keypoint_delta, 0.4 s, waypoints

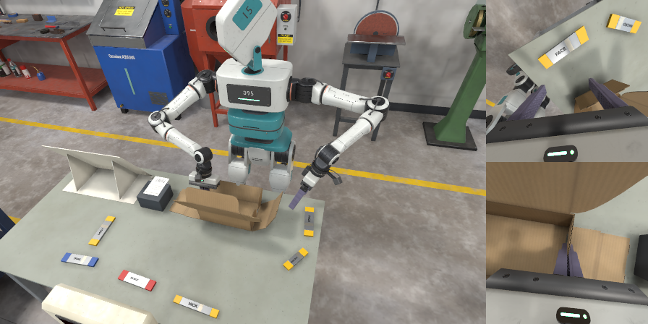R -243 1051 876, -9 96 -28, -95 0 30, 2. L 169 975 838, -38 93 1, -54 -21 -82, 110. Base. Camera 1869, -5 67 74, 100 7 0

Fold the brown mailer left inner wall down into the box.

R498511502496502504505502501 L451547527504490477471499493 B500500500
